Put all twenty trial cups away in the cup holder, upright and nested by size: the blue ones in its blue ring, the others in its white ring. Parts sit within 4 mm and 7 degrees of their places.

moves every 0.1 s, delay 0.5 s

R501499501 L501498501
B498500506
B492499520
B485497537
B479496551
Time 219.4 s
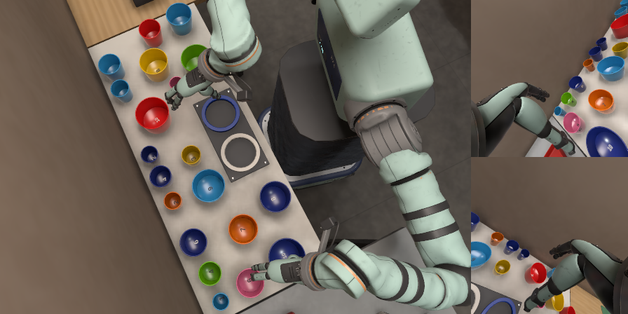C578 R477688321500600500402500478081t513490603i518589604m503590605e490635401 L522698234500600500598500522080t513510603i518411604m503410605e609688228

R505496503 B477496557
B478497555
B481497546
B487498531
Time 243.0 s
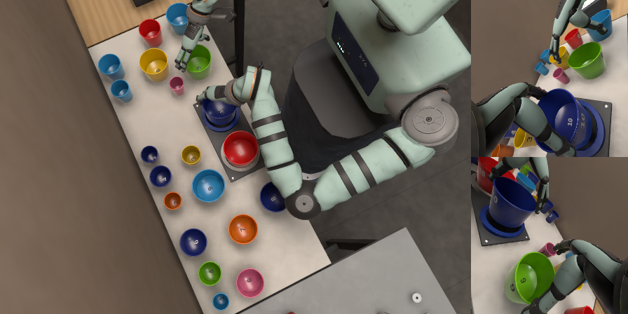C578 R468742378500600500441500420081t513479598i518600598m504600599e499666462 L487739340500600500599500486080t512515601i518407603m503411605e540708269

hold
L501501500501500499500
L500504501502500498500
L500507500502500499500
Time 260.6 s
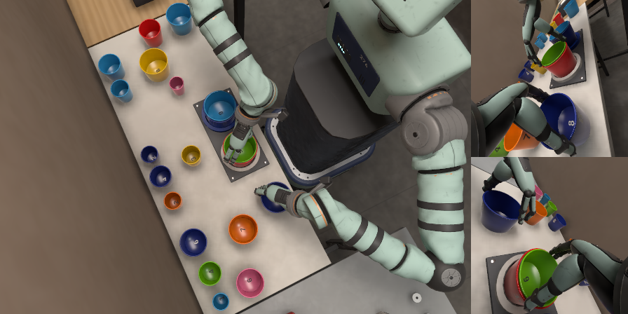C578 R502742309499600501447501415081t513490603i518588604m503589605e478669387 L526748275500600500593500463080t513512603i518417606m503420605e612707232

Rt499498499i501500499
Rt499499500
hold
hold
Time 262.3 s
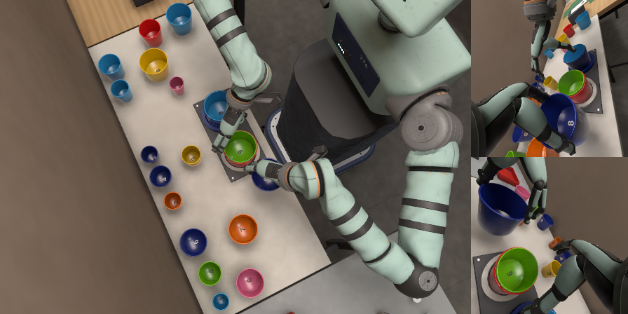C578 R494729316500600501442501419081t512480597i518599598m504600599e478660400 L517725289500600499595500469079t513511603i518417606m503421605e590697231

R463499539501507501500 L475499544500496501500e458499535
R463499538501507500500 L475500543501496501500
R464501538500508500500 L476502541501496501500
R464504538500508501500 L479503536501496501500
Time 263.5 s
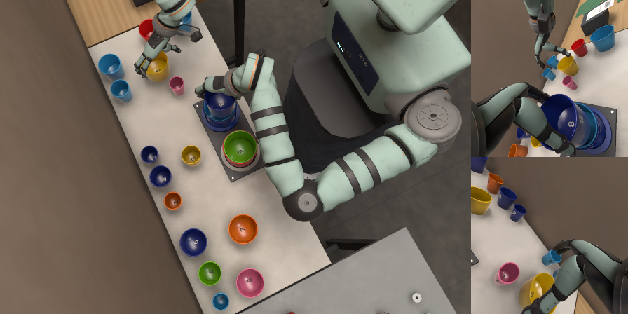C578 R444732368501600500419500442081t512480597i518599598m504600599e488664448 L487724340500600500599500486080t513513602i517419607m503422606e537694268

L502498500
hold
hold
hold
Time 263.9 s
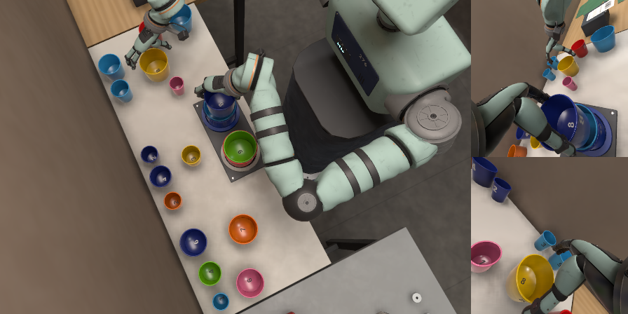C578 R436742376500600500413500450081t512480597i518599598m504600599e487668449 L487724340500600500599500486080t513513602i517419607m503422606e537694268

R502498498 L501499498
hold
R502498498
Lt501491502i500501500
hold
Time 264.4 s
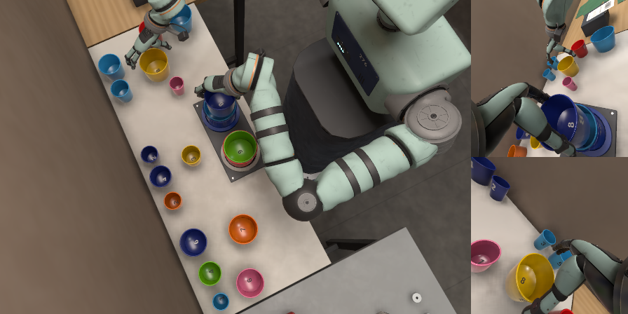C578 R436742376500600500413500451081t512480597i518599598m504600599e487668449 L487724340500600500599500486080t513513602i517419607m503422606e537694268

R501499500t500501501m500498501
R501506500t500504502i500497502m500495503 L499500500502499500500t499495501i500499500m500503500
R501514500t500504502 L496504501504499500500t499497501i500499500m500502500
R501513500t500503502i500497502m500496503 L497518501503500500500t499498500i500499499
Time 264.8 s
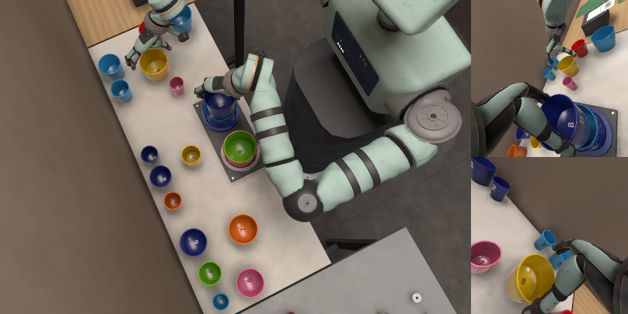C578 R436742375500600500413500451081t512480597i518599598m504600599e487668449 L487724339500600500599500486080t513513602i517419607m503422606e537694267

R501508500i500497503m500496503 L500531500t499499500i500499500m500502500
R502503500t500501501i500497502m500495503 L502532499t499499500i500498499
Rt501502501i500494503m500494502 L502526499t499497501i500501500m500505499
Rt501503501i500492503m500494501 L502518500t499492502i500504501m501507499e505518502
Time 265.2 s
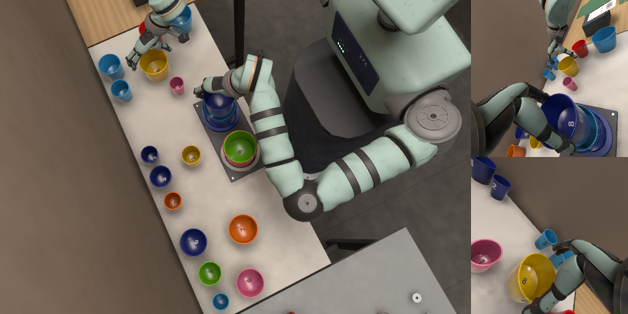C578 R436746376500600500413500451081t512482599i518597599m504596601e486670448 L486725340500600503599500487080t514511603i518417606m503421606e537696267

Rt500503502m500495501 L502510500t499491502i500504501
Rt500504502m500495500 L501504500
Rt500504502m500494500 Lt499495501i500501500m500503500
Rt500505502i500496501 Lt499498500i499500500
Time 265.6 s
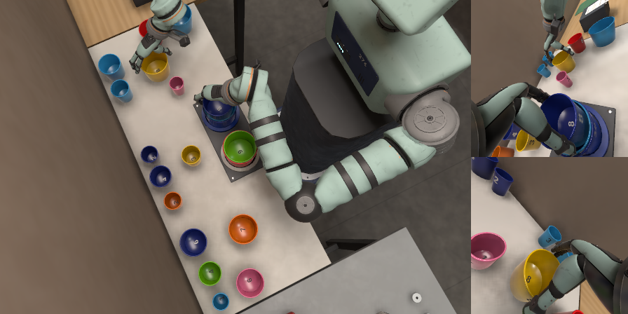C578 R436748376500600500413500451081t512484600i518593602m504591605e486671448 L485738340500600504599500486080t513513602i518417606m503421606e540705267

Ri500492501m500494500 Lt500502499i500495499m500501500
Rt500499500m500500501 Li500497499
Rt500503501i500499501m500499501 Lt500499500i500499500m500501500
Rt500509503i500499501m500498501 Lt500498501i500501500m500499500
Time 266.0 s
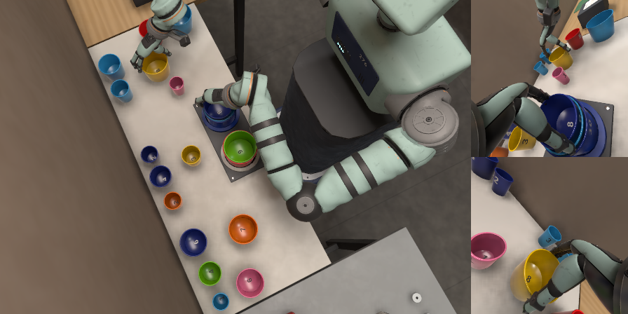C578 R436748376500600500413500451081t513488602i518587604m504585605e486671448 L485742340500600504599500486079t513511603i518418606m503421605e541709268

Rt500514504i499495501m500496500 L502497500t500499501i501500500
R501497499i499492501 Lt500501500i500499499m500498500
R501488499m500495500 Lt500501500i500497499m500498500
R503475498 Lt500503499i500494498m500494500
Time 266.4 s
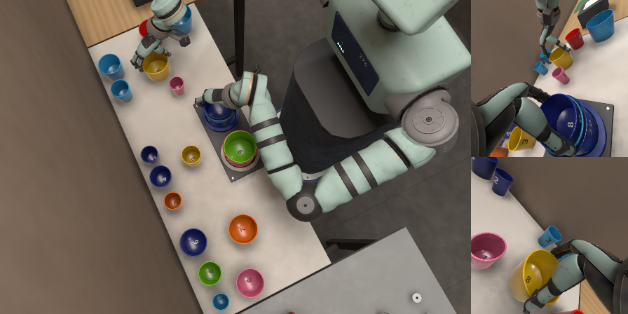C578 R436748376500600500413500451081t513487602i518583605m504583606e486671448 L485742340500600504599500486080t513513602i518416606m503420605e541709268

R508461493500497500500e505482500 L501497499t500506497i500487494m500486497
R514453487501494500500 L502494499t498507496i500485492m500484495
R523458479501493500500 L502485499i500490494
R531470470500492500500 L502476498t500502498i500496498
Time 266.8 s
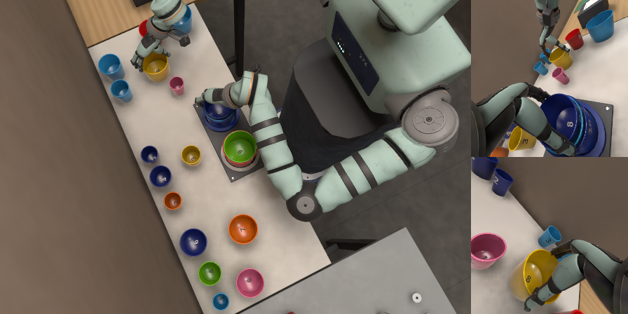C578 R436746376500600500413500451080t513490603i518583605m504582606e486670448 L485741340500600504599500486080t513514602i518416605m503418605e541709268

R536478464500492500500 L504471488500498500500t500500499i500501500
R538483462500493499500 L506471474500495500500t501500499
R539485461500493499500 L509479461499494500500t501499500i500501500
R540486461500493500500e490490471 L512488452499495500500
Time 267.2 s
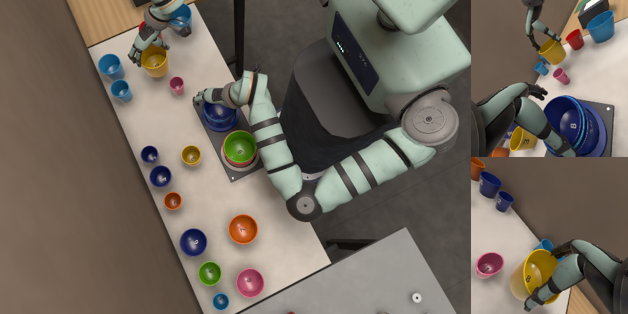C578 R440731372500600500416500446080t513490603i517583605m504582606e488664449 L485740340500600504599500486080t512520599i518402599m503404602e540708268

R539489462500493500500e490491468 L513495449499495500500
R539494462500492500500e490493465 L512498449499494499500
R540497461500492500500 L512499449499494499500
R540498461500493499500 L512500449499494499500
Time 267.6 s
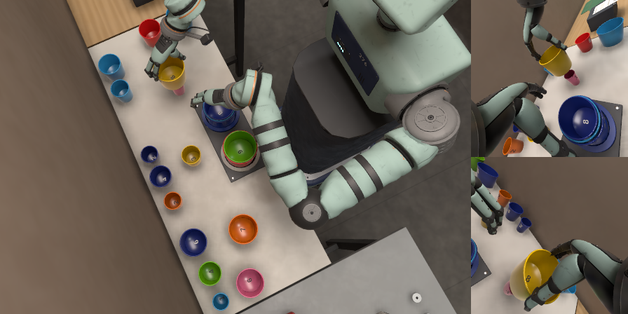C578 R455723356500600500422500437080t513490604i517583605m504582606e486660444 L487728332500600504600501491080t512521598i518402599m503401600e541700263

R540499462500493499500 L512500449499494500500
R539499462499493500500 L512500449499494500500
R539502462499493500500 L512501449499494499500
R538506464500492500500 L512501450499494499500e536500485
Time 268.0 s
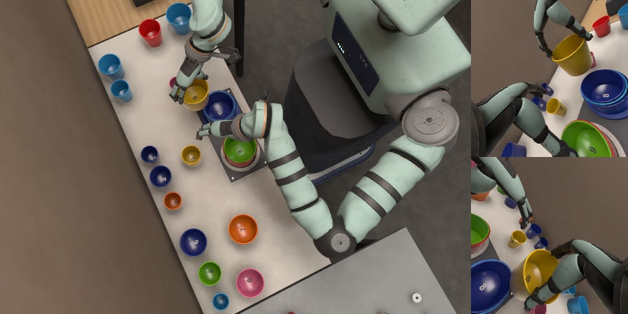C578 R472719339499600500430500429079t513490604i517583605m504582606e482656430 L492727310500600503600501499080t513520598i518402598m503401600e553698249

R532507469499492500500 L512505451499494500500
R524507477499493500500 L511511452499495500500
R513505489 L510518456499495500500
R504501498 L509524461498494500500
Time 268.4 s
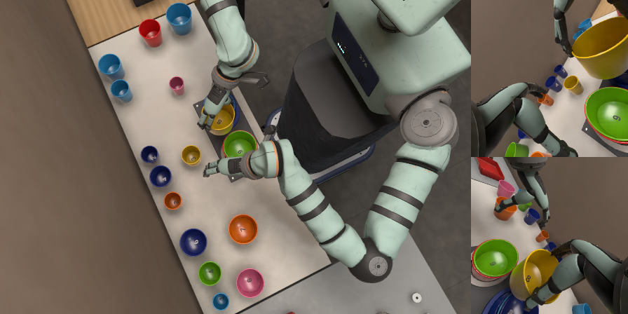C578 R492720319500600501439500421079t513490604i517583605m504582606e480654405 L497727284500600502600500509080t513520598i518402598m503401600e574697235

R500499502499499499500 L507525472498494500500
R500498502 L505522482499494500500
L503513491
hold
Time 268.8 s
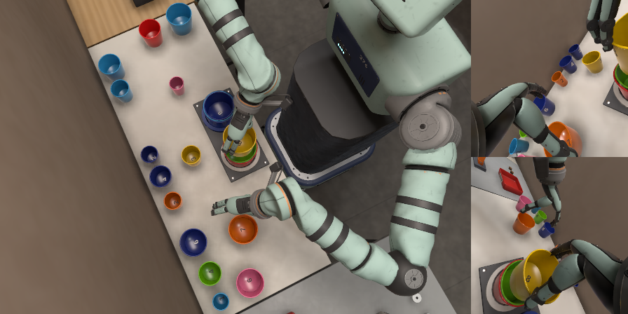C578 R502723309500600501447500416079t513490604i517583605m504582606e481656393 L501731265500600502599500516080t513520598i518402598m503401600e587697231

L500499501
hold
hold
hold
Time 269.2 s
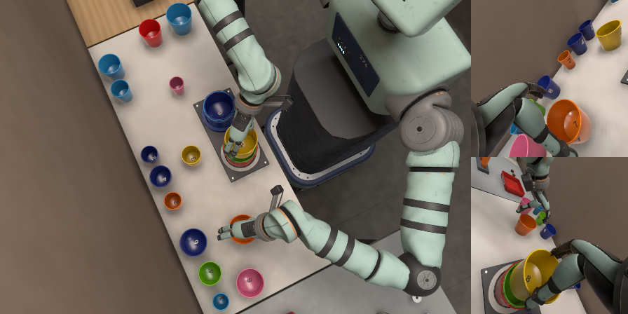C578 R502724309500600500447500415079t513491604i517583605m504582606e481657392 L504742253500600500597500525080t513520598i518402598m503401600e595700230

R500499502 L501498502
R500499503 L500498503
R500499503 L500498503
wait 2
Rt499510502i501494501 L501499501i500498500m500502501
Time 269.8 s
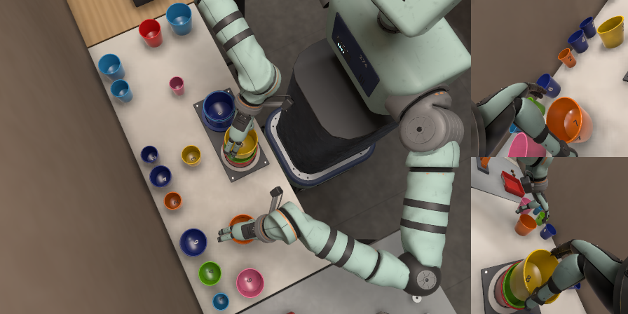C578 R502724309500600500447500415079t513491604i517583605m504582606e481657392 L504743253500600500597500525080t513520598i518402598m503401600e596701230

R501505500501500500500t500505501i500497500m500498500 L501506502t500496502i500503502m500507503
R501513500t501500500i499500500m500499500 L500513502i500505503
R500521500t501502501i500498501 L500513501i500507504m500506503
R500526500t500507502i500495501m500498500 L500508501m500505503
R501527501t499510503i500493501 Lt500499501i500505503m500504502
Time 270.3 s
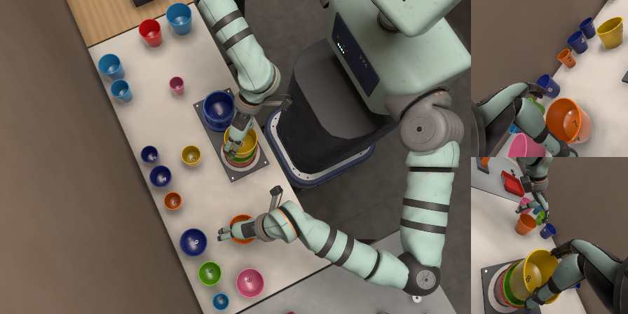C578 R502724309500600500447500415079t513491604i517583605m504582606e481657392 L504743253500600500597500525080t513520598i518402598m503401600e595701230

R501523502t499512503i500493501m500497500 L501499502t500498501i500505503m500505501
R501516502t500512503 Lt500497502i500506502m500505500
R500509502t500509502i500495501 Lt500495503i500505502m500505500
R500504501t501506502i500496501m500498500 Lm500505500
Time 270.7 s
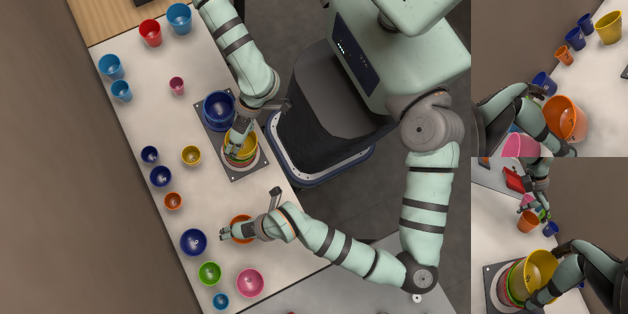C578 R502730309500600501447501415081t513489603i517584605m504582606e480660390 L503747253500600500597500525080t513516600i518406601m503407603e596704231

Rt501504501i500497501 Lt500494502i500507500m500505500
Rt500508502i500494501m500497500 Lt500495502i500504500m500505500
Rt500511502i499492501m500496500 Lt500494501i500503499m500505500
Rt500508502i500494501m500497500 Lt500499500i500498500m500505500
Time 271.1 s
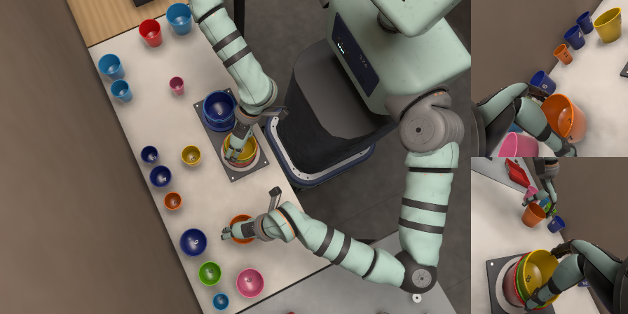C578 R502740309501600501447501415079t512491604i518583605m504583606e479667388 L503748253500600500597500525080t513514601i518412604m503413605e596704231

R501498502t500502500i500499500m500499500 Lt500497501i500502501m500501500
Rt500499500i500501500m500501500 Lt499493502i500505501m500502500
Rt500498499i500502500m500502500 Lt500487503i500509501m500503500
Rt500498499i500503500m500503500 L501496502t500488502
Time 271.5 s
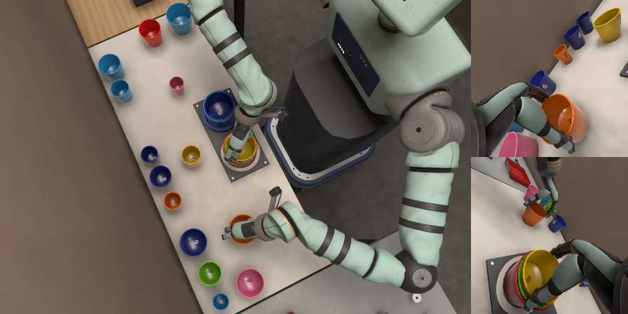C578 R502741308500600501447501415080t513490603i518583605m504583605e479668387 L504748253500600500597500525077t513509604i518419606m503419605e596704231

Rt500498498m500503500 L500488503m500505500
R500498501t500494497i500506498m500508499 L500478507t500490502i499507501
R500496501t500492496i500510495m500512496 L500472520499501499500
R500493501t500495497 L500469533499503499500
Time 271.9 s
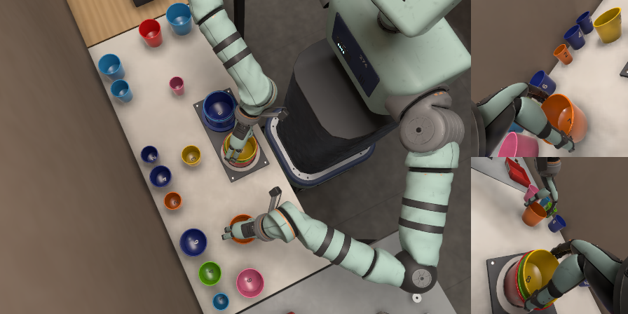C578 R502741309500600501447501415081t513489603i518583605m504583605e479668388 L504748253500600500597500525076t513508604i518419606m503420605e596704231

R500484502t501499499m500505497 L499469541500504500500
R500474504500501500500 L499471544501504500500
R495470516500506500500t500501501 L499471544500505500500
R488472530500511500500 L499472544500505500500
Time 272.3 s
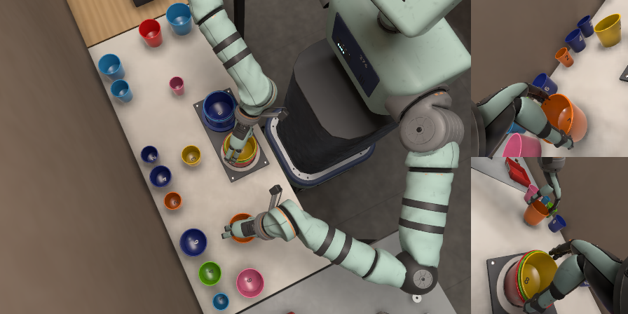C578 R502741308500600501447501415081t513485601i518589604m504589605e479667388 L503742256500600500597500525073t513506605i518420606m503420605e593701231

R482481541500513500500 L499477546500504500500
R479490548500514500500 L499483548500504500500
R478496551501514500500 L499492550500504500500
R477498551501513500500 L499499548501504499500
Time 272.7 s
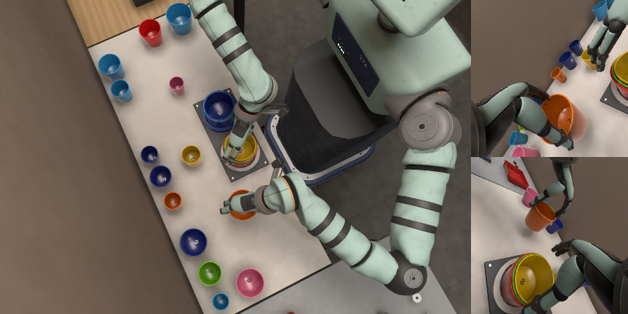C578 R502735309501600501447501415081t513482599i518596600m504596601e479663389 L503731271500600500598500520073t513506605i518420606m503421605e586697231

R477499551501513501500 L500502540501504499500
R477499550501514501500 L500502530500504500500e479506515
R475499548501514500500 L501500517
R472500546501514500500
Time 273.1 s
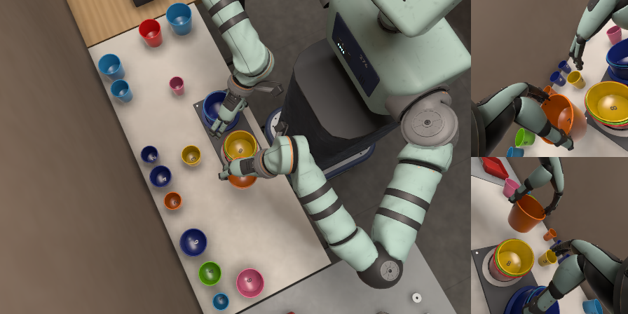C578 R493727328501600500430500428081t513482600i518596600m504596601e479656411 L502722293500600499599501513073t513506605i518420606m503421605e567691238

R472500546501514500500 L501499500501501500500
R473500547501513500500 L501499499
R475502548501513501500
R478504549501514501500
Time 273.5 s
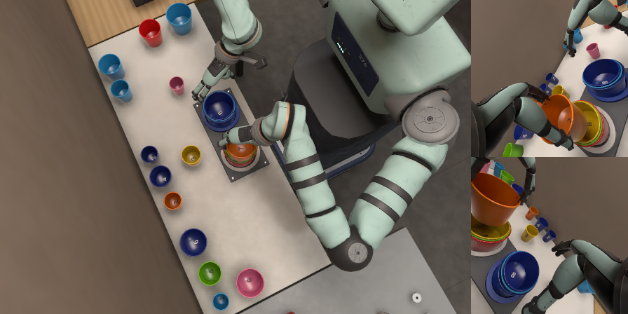C578 R483726350500600500417500444081t513482600i518596600m504596601e483656433 L502723309500600499600500507073t513506605i518420606m503421605e557692244

R481506550500514501500
R484506551500514500500
R486507552501514500500
R486508551501513501500
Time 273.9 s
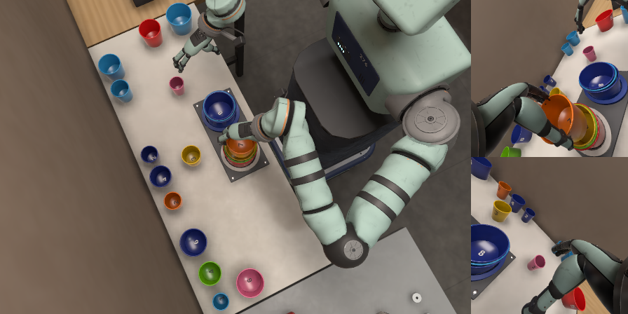C578 R470727370501600500408501461081t513482600i518596600m504596601e493659453 L502723309500600500600500506073t513506605i518420606m503421605e557692244

R485512547501513501500
R484517542501513500500
R488522531500514500500
R492522519500513501500
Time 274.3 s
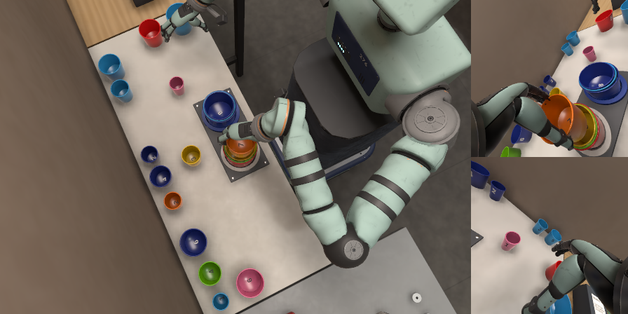C578 R462730390501600500402501479081t513482600i518596600m504596601e503661464 L502723310500600500600500506073t513506605i518420606m503421605e557692244

R497513508501507501500
hold
hold
Lt499491502
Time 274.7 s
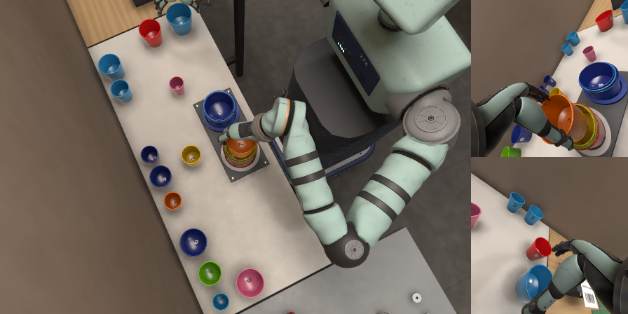C578 R455736411501600500400501499081t513482600i518596600m504596601e513663472 L502723310500600500600500506073t513506605i518420606m503421605e557692244

hold
hold
R501498499500501500500 L501499499
R501498498 L502499498
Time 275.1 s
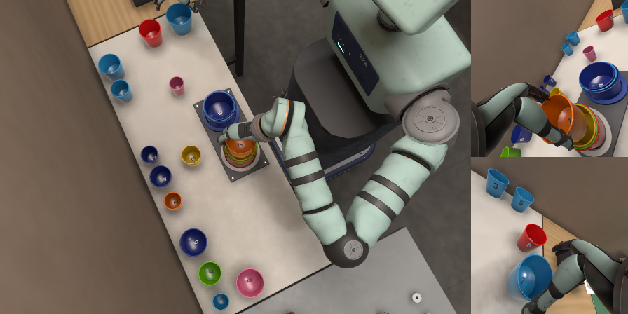C578 R453743416500600500401500511081t513482600i518596600m504596601e511664471 L502723309500600500600500506073t513506605i518420606m503421605e557692244

hold
R502498499
R502498499
hold
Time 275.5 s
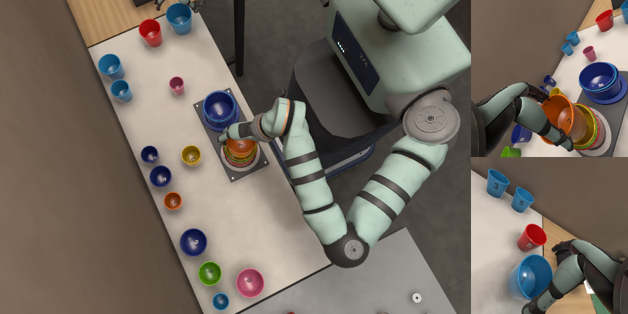C578 R453743416500600500401500511081t513482600i518596600m504596601e511664471 L502723309500600500600500506073t512507604i518421606m503421605e557693244

R501501500t500504502i500496503m500497503 L501499500t500492502i500505500
R501508500t500505502i500495503m500496503 L499501501t501494501m500503500
R501513500t500504502i500493504m500495503 L499507502501500499500i500504500
R501511500t500504502i500492503m500494502 L500522501t501496501i500502500m500502500
